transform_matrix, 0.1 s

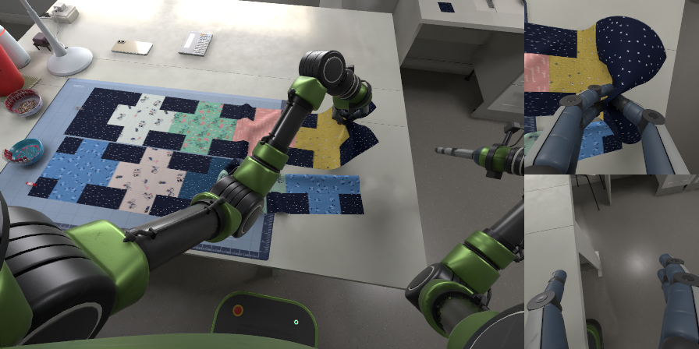R 597 -470 118, 61 -7 -79, -9 -100 2, 126, tips 0 -75 146, 12 74 147, -12 74 147. L 651 -138 143, 27 -17 -95, 0 -98 18, 0, tips 0 4 145, 12 -5 147, -12 -5 147. Camera 100 9 729, 49 9 -87, 18 -98 0
right matrix: 0.789 -0.095 0.606 0.597 -0.062 -0.995 -0.075 -0.470 0.611 0.021 -0.792 0.118; gripper: 0.126; thumb: 0.000 -0.075 0.146; index: 0.012 0.074 0.147; middle: -0.012 0.074 0.147
left matrix: 0.963 -0.001 0.268 0.651 0.048 -0.984 -0.174 -0.138 0.264 0.181 -0.947 0.143; gripper: 0.000; thumb: 0.000 0.004 0.145; index: 0.012 -0.005 0.147; middle: -0.012 -0.005 0.147

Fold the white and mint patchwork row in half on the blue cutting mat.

right matrix: 0.789 -0.095 0.606 0.597 -0.062 -0.995 -0.075 -0.470 0.611 0.022 -0.792 0.118
left matrix: 0.939 0.003 0.344 0.655 0.063 -0.985 -0.163 -0.080 0.339 0.174 -0.925 0.178; thumb: 0.000 -0.027 0.123; index: 0.012 0.022 0.131; middle: -0.012 0.021 0.131
